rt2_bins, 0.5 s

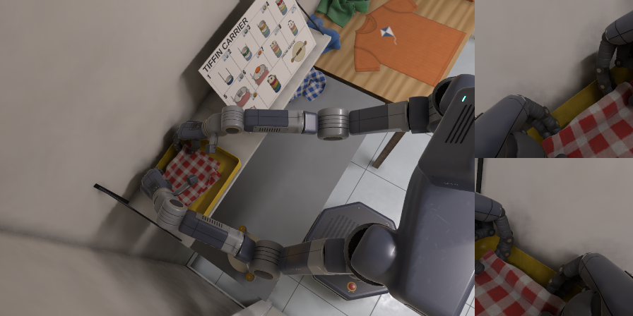R 707 194 409, 16 41 -90, 93 24 27, 17, tips 15 31 124, 23 63 125, 7 63 125, -10 40 66, -21 39 59. L 706 315 407, 24 -20 -95, -95 16 -27, 17, tips 15 -31 124, 24 -63 125, 6 -63 125, -10 -40 66, -21 -39 59. Base. Camera 204 371 1484, 29 -21 -93, -82 -56 -13

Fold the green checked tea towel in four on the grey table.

0 127 128 143 128 128 128 198 128 128 128 128 128 128 128 128 128 128 128 128 128 128 128 127 128 143 128 128 128 199 128 128 128 128 128 128 128 128 128 128 128 128 128 128 128 128 128 128
